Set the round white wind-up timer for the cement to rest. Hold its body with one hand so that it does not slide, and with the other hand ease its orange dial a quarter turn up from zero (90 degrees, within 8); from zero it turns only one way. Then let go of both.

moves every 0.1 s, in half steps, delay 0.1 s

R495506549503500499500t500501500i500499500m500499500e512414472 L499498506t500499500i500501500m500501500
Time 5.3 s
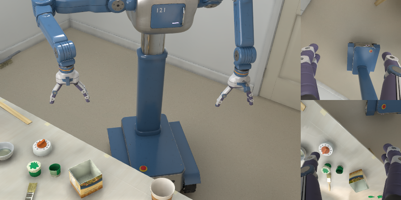C537 R428741566500600501598500520126t500425646i512574647m488574647e393667642 L605742571500600500402500480126t500575645i512426647m488426647e594617624

R481490528495490504500t500512500i500488500m500488500e516402470 Lt500488500i500512500m500512500
R483468507488484510500e526390462 Li500512500m500512500
R469464507496488512500t500507500i500498500m500498500 Lt500489500i500511500m500511500
R478510534512490506500t500506501i500497501m500497501 Lt500493499i500511499m500511499
R484526526517482511500t500500499i500498500m500498500 Lt500494500i500511500m500511500
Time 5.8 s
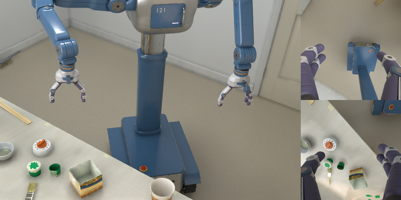C537 R426739564493600498596507528112t500436646i512565647m488565647e395655639 L605741572500600500402500480106t500562646i512439647m488439647e594617624

R488520510514476521500t500500499i500497499m500497499 Lt500494500i500511500m500511500
R488510496514472525500t500500499i500498499m500498499 Lt500494500i500512500m500512500
R490510497515474523500t500507502i500496501m500496501 Lt500493500i500505500m500505500
R487512495515474523500t500519502i500487502m500487502 Lt500492500i500505500m500505500
R485514494514474525500t500504501i500496501m500496501 Lt500491500i500503500m500503500
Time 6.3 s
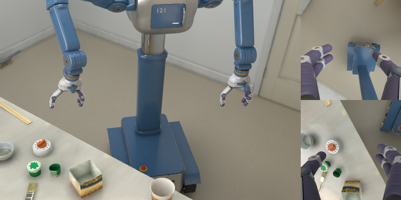C537 R425745563474596508585519550102t500441647i512560647m488560647e414632618 L605742571500600500402500480082t500553646i512454647m488454647e594617624

R486516493514474525500t500507500i500493500m500493500 Lt500501500
R489518490514474525500t500489498i500507498m500507498 L499498502t500492500i500510499m500510499
R489520490514474525500 Lt500497500i500501500m500501500
R488520489514474525500
R487522491514474525500 Lt500499499
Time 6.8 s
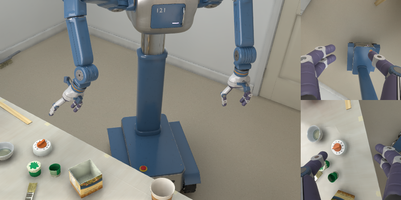C537 R422751558450586511564528572101t500440646i512559647m488559647e436631601 L605742571500600500402500480068t500545646i512460646m488460646e594617624

R487522491512474524500 Lt500499500
R487524491512474524500i500501500m500501500
R487526491514474525500
R487526491514474525500
R487526491514472525500
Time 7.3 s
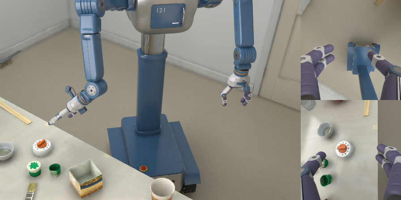C537 R419759554429570506536529589105t500438645i512561647m488561647e454644589 L605741571500600500402500480069t500544646i512457647m488457647e594617624

R487528491514472525500
R486528493514474525500
R486528493514474525500
R488526494512474524500
R488528494511472526500
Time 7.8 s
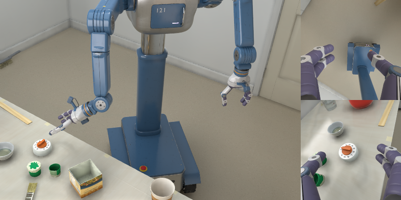C537 R416766550416554496510522597106t500438645i512561647m488561647e462656586 L605741571500600500402500480069t500544646i512457647m488457647e594617624

R485528494514472525500
R484530496514474525500
R483528498514474525500
R485526499512474524500
R489522499510478521500
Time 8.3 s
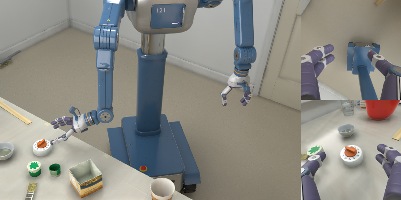C537 R412774547408535480482508598106t500438645i512561647m488561647e466673585 L605741571500600500402500480069t500544646i512457647m488457647e594617624

R490516502508482515500
R492508503506488510500
R494502503503494506500
hold
hold
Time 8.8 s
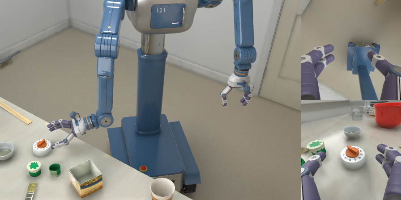C537 R411777546408526471470499595106t500438645i512561647m488561647e467682586 L604741571500600500402500480069t500544646i512457647m488457647e594617624

hold
hold
R497496505
R495494509 L499496506
hold
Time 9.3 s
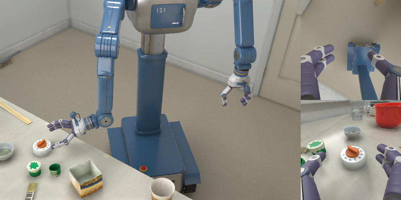C537 R411777546408527471470500595106t500438645i512561647m488561647e467682586 L605741571500600500402500480069t500544646i512457647m488457647e594617624

hold
hold
R489506503t500503500i500498500m500498500
R479516501502500501500t500509501i500493501m500493501
R465532498505500503500t500504501i500497501m500497501
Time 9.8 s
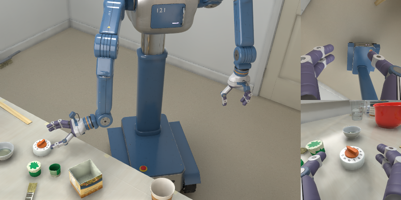C537 R409778547408527471470499595103t500440646i512560647m488560647e466683586 L605741572500600500402500480069t500544646i512457647m488457647e594617625

R456544498505500503500t500511501i500491501m500491501
R460542499505500503500t500500499i500497499m500497499
R469532500505500503500
R481520502t500498499i500498499m500498499 L500498504
R491508504502498501500t500502500
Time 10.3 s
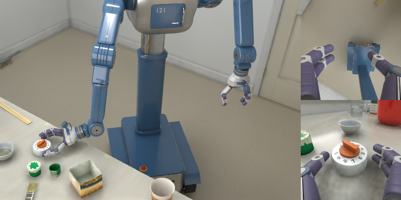C537 R400789545407526473471494596091t500445646i512553647m488553647e463696591 L604741572500600500402500480069t500544646i512457647m488457647e594617625

R495500504i500496500m500496500
Rt500511500i500490500m500490500
Rt500501500i500500501m500500501
Rt500503500i500495500m500495500
Rt500495500i500495500m500495500
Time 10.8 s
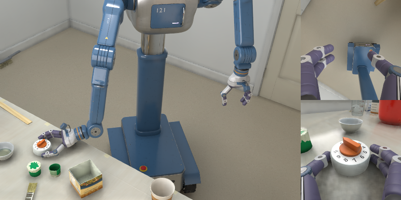C537 R399791544407526473470493595079t500451646i512548647m488548647e462699592 L604741572500600500402500480069t500544646i512457647m488457647e594617625

Ri500496500m500496500
Ri500495500m500495500
Rt500505500i500498500m500498500
Rt500515499i500492499m500492499
Rt500525497i500485498m500484498
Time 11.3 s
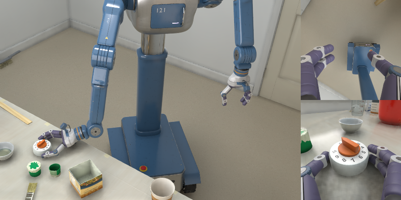C537 R400791544407526473470493595075t500450646i512542647m488542647e462699592 L604741572500600500402500480069t500544646i512457647m488457647e594617625

Rt500530495i500479496m500478496
Rt500528496i500479497
Rt500529495i500477496m500475496
hold
Rm500476496
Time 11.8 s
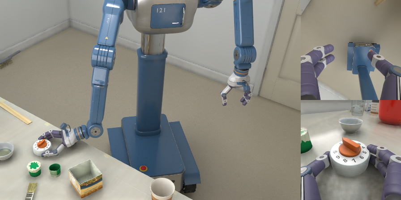C537 R400791544407526473470493595070t500454645i512540646m488541646e462699592 L604741572500600500402500480069t500544646i512457647m488457647e594617625

hold
hold
hold
hold
R499494506
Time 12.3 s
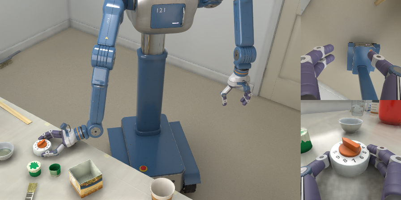C537 R400791544407526473470493595070t500454645i512540646m488541646e462699592 L604741572500600500402500480069t500544646i512457647m488457647e594617625

hold
hold
R499486506 L496494500498502499500t500488500i500512500m500512500
R501472503 L491490495498506499500t500494500i500505500m500505500
R514448491499490502500 L487480486497512501500t500497500
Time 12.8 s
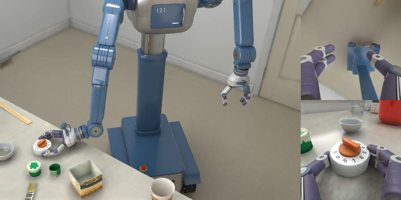C537 R400789544407526472470493595070t500454645i512540646m488541646e462698592 L604741571500600500402500481059t500539646i512462647m488462647e593617625

R531430475499480502500 L483472480496516503500t500495500i500505500m500505500
R549422462499472502500 L480470478495518502500t500491498i500507499m500507499
R559428456499466502500 L479472480496518500500t500481495i500514497m500514497
R566442455497462501500 L478472477497518501500t500496499i500503499m500503499
R573456454497460501500 L476472476496520503500t500504501i500499501m500499501
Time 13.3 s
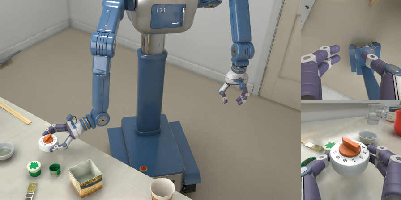C537 R412773534416525452449494586070t500454645i512540646m488541646e463681586 L600734565500600497400499496035t500525643i512473645m488473645e588615625

R577466456498460504500 L478476477495520502500
R580470458498462504500 L480478478495518502500
R583470462499462502500 L481478481495518502500
R586474464499462502500 L481478481496518503500
R589476467499460502500 L479480480497518501500
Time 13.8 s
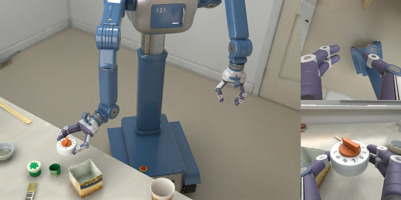C537 R436765520441523423420494560070t500454645i512540646m488541646e470670585 L594728557497600493401498515045t500532645i512469647m488469647e583614626

R589478472499460502500 L479482480496518500500
R588478473499462502500 L480482483495520502500
R592478475500462504500 L480482483495520502500
R596480480500460504500 L481484481495518502500
R597482483499460502500 L481486484496518503500
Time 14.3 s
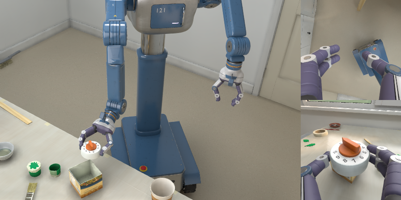C537 R459760513467522408405491531070t500454645i512540646m488541646e475667585 L589724552496599490405499530045t500532645i512469647m488469647e580614625

R598484485501460503500 L481486484496518503500
R598484490500460504500 L480488483496518500500
R598486494500460504500 L479490485496520500500
R597486496500460504500 L481490485495520502500
R598486499500462504500 L483490485495518502500
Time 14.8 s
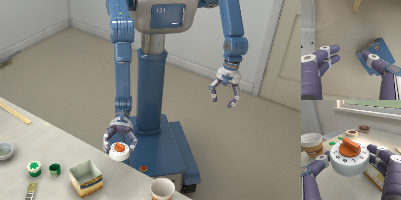C537 R487757509502522402401488496070t500454645i512540646m488541646e482664585 L585722546494599488411500546045t500532645i512469647m488469647e577616624

R598488501500462504500 L482492486496518503500
R599488504500460504500 L481494485496520503500
R596490509502460505500 L481496485495520502500
R595490513501460507500 L482496486495518502500
R591490516501460507500 L481496488495518502500
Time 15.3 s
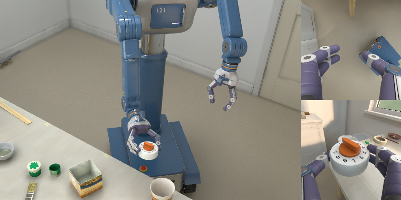C537 R513755509534524409409483462070t500454645i512540646m488541646e488661586 L581721541490599486420501560045t500532645i512469647m488469647e576618623

R590490517501460507500 L481496488495520502500
R586492520501462507500 L483500489497520501500
R587492523501460507500 L483500489497518501500
R586494526501460507500 L483502489495518502500
R580494528500460509500 L483502489495518502500
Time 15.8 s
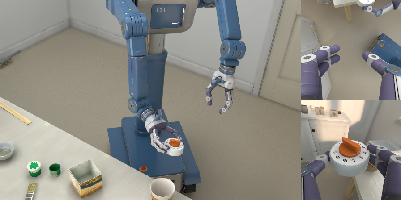C537 R538753513561527426429478433070t500454645i512540646m488541646e493660588 L577721536487598485431502572045t500532645i512469647m488469647e576621620

R579494530500460509500 L483502489495520502500
R574492531500462509500 L482504491495520502500
R570494534500462509500 L484508492496520503500
R562494532500464509500 L484508492496518503500
R550494530501470507500 L484508492495518502500
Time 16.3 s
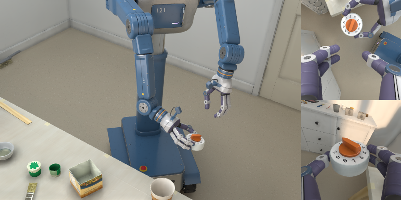C537 R558753521580534451459472413070t500454645i512540646m488541646e498660590 L573723532483597484445504583045t500532645i512469647m488469647e576625618

R535494525500480504500 L486508493495518502500
R522494518501486503500 L486506497497516501500
L488504501497510501500
R502496510 L492502503497506501500
hold
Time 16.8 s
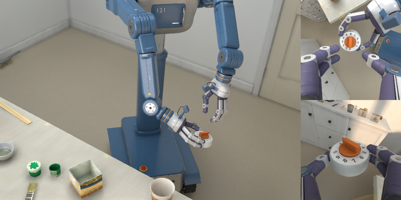C537 R565753524585537462472471408070t500454645i512540646m488541646e501660590 L571725529481597483455507589045t500532645i512469647m488469647e576629616

hold
hold
L495508506t500489500i500511500m500511500
R501496507 L493524505t500495499i500505499m500505499
L489544503t500497500i500504500m500504500
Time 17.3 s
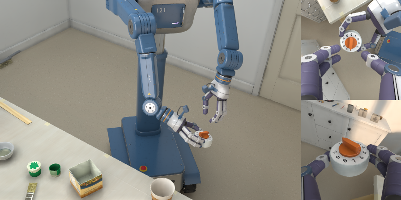C537 R565753524585537462472471408070t500454645i512540646m488541646e501660590 L570727528481597483456507589036t500527645i512474647m488474647e576630615

L487556503t500496500i500505500m500505500
L487558504t500497501
L487550504t500496501
L487540507t500495499i500505499m500505499
L489530508t500485495i500511497m500511497
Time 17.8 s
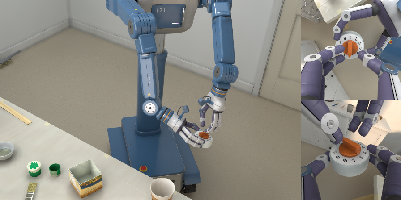C537 R565753524585537462472472408070t500454645i512540646m488541646e501660590 L568742526481597483456507589024t500522645i512480647m488480647e576641611

L493520510502502501500t500499500i500499500m500499500
L495512513i500497501m500497501
hold
hold
hold
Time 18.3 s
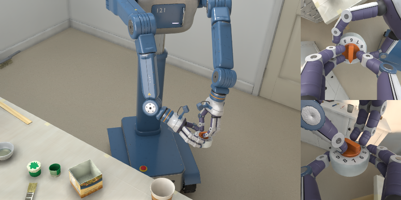C537 R565753524585537462472471408070t500454645i512540646m488541646e501660590 L568744525481597483456507590022t500520645i512480647m488480647e576644610

Lt500501500
L496506521t500495500i500505500m500505500
Lt500495500
Lt500495500i500505500m500505500
Lt500495500i500505500m500505500
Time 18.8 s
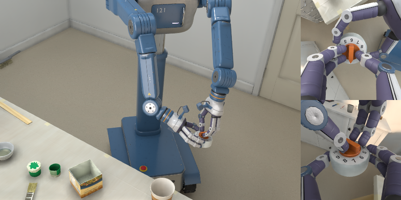C537 R565753524585537462472472408070t500454645i512540646m488541646e501660590 L568744525481597483456507590015t500517645i512484647m488484647e576644610

Lt500495500i500505500m500505500
Lt500495500i500505500m500505500
Lt500500499i500505500m500505500
Lt500496498i500504498m500503498
L496506521t500486493i500510495m500510495
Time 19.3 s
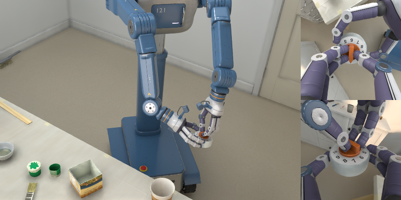C537 R565753524585537462472472408070t500454645i512540646m488541646e501660590 L568744525481597482456508590007t500514646i512489647m488489647e576644610

Lt500477488i500516492m500516492
L496504521502502501500t500475487i500518491m500518491
L496504521500508500500
L496504521499516497500i500519491
L496504521497528496500t500478488
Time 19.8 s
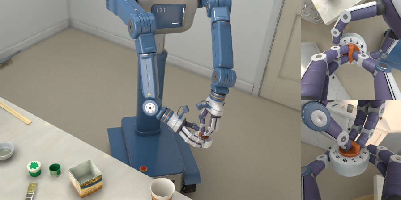C537 R565753524585537462472472408070t500454645i512540646m488541646e501660590 L567744525481596482460509591004t500511644i512489646m488490646e576644610

L496504521496536495500
L496504521496540495500
L496504521497540494500
L498504521495540493500
L497504523495540493500
